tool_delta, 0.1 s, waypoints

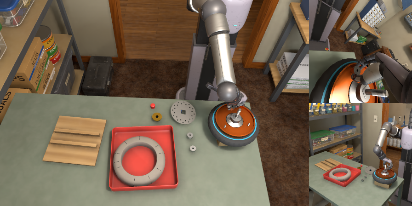R 323 862 599, 0 100 -1, 84 1 55, 22, tips 13 21 104, 20 55 105, 6 56 105, -8 34 55. Base. Camera 984, 0 81 58, 100 0 0

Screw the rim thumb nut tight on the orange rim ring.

R501500499499501465482t501513497i499495498m499495498r500500498
